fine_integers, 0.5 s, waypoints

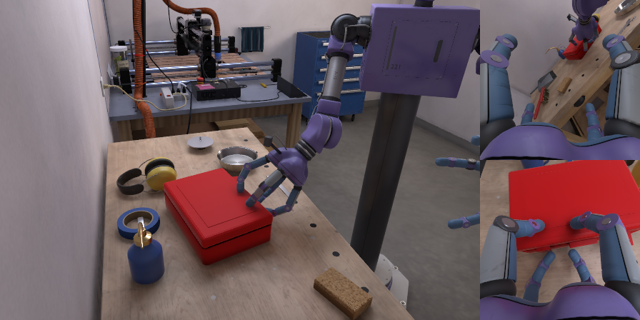R 716 -447 71, 43 -60 -68, -84 1 -54, 75, tips 0 -54 179, 50 -11 177, 0 40 177, -38 9 174. L 727 39 212, 23 -97 -7, -97 -23 0, 195, tips 0 110 179, 110 0 179, 0 -110 179, -110 0 179. Camera 1499 -290 624, -85 -22 -47, -25 97 1
71595,-44733,7100,17946,-21948,12356,7464,0,-5383,17910,4985,-1053,17708,8,4042,17683,-3781,904,17357,72726,3938,21235,14350,-11347,13415,19540,0,10979,17881,10986,3,17877,5,-10986,17877,-10986,-1,17877

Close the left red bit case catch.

71689,-44891,5281,18624,-22270,10287,6399,0,-5025,17814,4842,-318,17822,3,4708,17801,-4835,65,17810,72918,3857,21092,14373,-11350,13398,19540,0,10979,17881,10987,3,17877,5,-10987,17877,-10986,0,17877
